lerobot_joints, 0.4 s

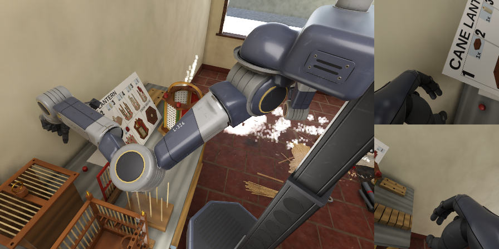R joints 84 20 -31 121 59 -92 -34, 401 -369 337, 36 7 -93, 91 19 37, 27, tips 15 26 124, 24 67 126, 7 67 125, -10 40 66, -21 39 60. L joints 70 62 -69 62 61 -56 -26, 562 528 215, 1 17 -99, -99 12 1, 30, tips 15 -25 124, 23 -69 125, 7 -70 125, -10 -40 66, -21 -39 60. Torso joints 723. Base. Camera -72 581 735, 51 -56 -65, -68 -73 9
{"right_j1.pos": 83.6, "right_j2.pos": 19.8, "right_j3.pos": -31.3, "right_j4.pos": 120.8, "right_j5.pos": 59.2, "right_j6.pos": -92.1, "right_j7.pos": -34.0, "right_grip.pos": 28, "right_thumb_x.pos": 14.9, "right_thumb_y.pos": 26.0, "right_thumb_z.pos": 124.3, "right_index_x.pos": 24.2, "right_index_y.pos": 67.5, "right_index_z.pos": 125.5, "right_middle_x.pos": 6.7, "right_middle_y.pos": 67.5, "right_middle_z.pos": 125.3, "right_ring_x.pos": -10.1, "right_ring_y.pos": 40.1, "right_ring_z.pos": 66.0, "right_little_x.pos": -21.5, "right_little_y.pos": 38.7, "right_little_z.pos": 59.9, "left_j1.pos": 69.6, "left_j2.pos": 61.9, "left_j3.pos": -68.9, "left_j4.pos": 61.7, "left_j5.pos": 61.4, "left_j6.pos": -56.0, "left_j7.pos": -26.0, "left_grip.pos": 31, "left_thumb_x.pos": 14.9, "left_thumb_y.pos": -24.6, "left_thumb_z.pos": 124.1, "left_index_x.pos": 23.5, "left_index_y.pos": -69.0, "left_index_z.pos": 125.2, "left_middle_x.pos": 6.6, "left_middle_y.pos": -69.7, "left_middle_z.pos": 124.8, "left_ring_x.pos": -9.8, "left_ring_y.pos": -40.0, "left_ring_z.pos": 65.9, "left_little_x.pos": -21.3, "left_little_y.pos": -39.2, "left_little_z.pos": 59.6, "t1.pos": 722.6, "forward.pos": 0.0, "left.pos": 0.0, "turn_left.pos": 0.0}

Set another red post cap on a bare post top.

{"right_j1.pos": 83.5, "right_j2.pos": 20.1, "right_j3.pos": -31.3, "right_j4.pos": 120.9, "right_j5.pos": 59.4, "right_j6.pos": -92.2, "right_j7.pos": -33.6, "right_grip.pos": 28, "right_thumb_x.pos": 15.1, "right_thumb_y.pos": 25.8, "right_thumb_z.pos": 124.3, "right_index_x.pos": 24.2, "right_index_y.pos": 67.5, "right_index_z.pos": 125.5, "right_middle_x.pos": 6.7, "right_middle_y.pos": 67.5, "right_middle_z.pos": 125.2, "right_ring_x.pos": -10.1, "right_ring_y.pos": 40.2, "right_ring_z.pos": 66.1, "right_little_x.pos": -21.2, "right_little_y.pos": 38.6, "right_little_z.pos": 59.9, "left_j1.pos": 65.3, "left_j2.pos": 52.8, "left_j3.pos": -70.8, "left_j4.pos": 50.3, "left_j5.pos": 54.8, "left_j6.pos": -41.9, "left_j7.pos": -21.7, "left_grip.pos": 31, "left_thumb_x.pos": 15.0, "left_thumb_y.pos": -23.8, "left_thumb_z.pos": 124.0, "left_index_x.pos": 23.4, "left_index_y.pos": -68.8, "left_index_z.pos": 125.2, "left_middle_x.pos": 6.5, "left_middle_y.pos": -69.8, "left_middle_z.pos": 124.7, "left_ring_x.pos": -9.7, "left_ring_y.pos": -40.2, "left_ring_z.pos": 66.3, "left_little_x.pos": -20.5, "left_little_y.pos": -39.1, "left_little_z.pos": 59.3, "t1.pos": 721.0, "forward.pos": 0.0, "left.pos": 0.0, "turn_left.pos": 0.0}
